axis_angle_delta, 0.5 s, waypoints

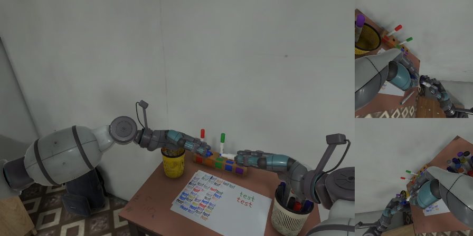R 635 -180 239, -17 98 -14, 86 8 -50, 3, tips 22 45 153, 34 69 154, 8 68 154. L 618 -58 226, 13 -99 -8, -83 -15 53, 5, tips 21 -44 153, 33 -66 154, 9 -72 154. Base. Camera 182 -328 595, 68 58 -45, 64 -77 -2

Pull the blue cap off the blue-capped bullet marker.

right position: 1.8 -0.3 -2.6; rotation: -0.69 -0.54 0.49 21.3; gripper: 0.0; thumb: 0.0 0.9 -0.3; index: -0.2 -0.6 -0.2; middle: 0.0 -0.4 -0.2
left position: 0.2 -0.5 -5.3; rotation: 0.93 -0.34 0.09 9.8; gripper: 0.0; thumb: -0.1 -0.7 -0.2; index: -0.1 0.0 0.0; middle: 0.0 0.6 -0.3
base: 0.0 0.0 0.0
